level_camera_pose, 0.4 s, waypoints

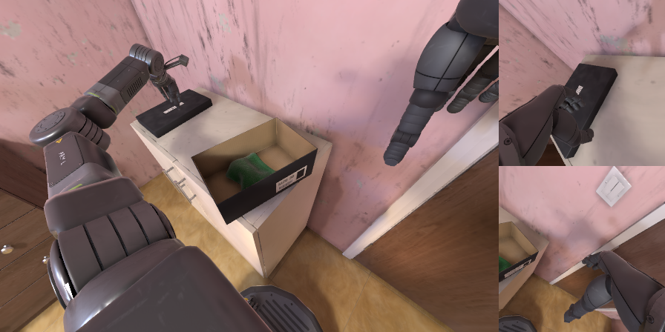R 167 140 165, 0 100 0, 68 0 73, 96, tips 15 -12 123, 21 106 124, 4 106 125, -13 107 122, -28 104 102. L -338 368 687, 0 100 -2, 29 -2 -96, 49, tips 15 -15 124, 21 -79 126, 4 -80 125, -12 -80 121, -27 -82 109. Camera 483, -8 76 65, 99 11 0
R542535291500600500568500573096t500500500i500500500m500500500r500500500l500500500 L416592422500600498529498404049t500500500i500500500m500500500r500500500l500500500

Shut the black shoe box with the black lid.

L403600433500600499529499404050
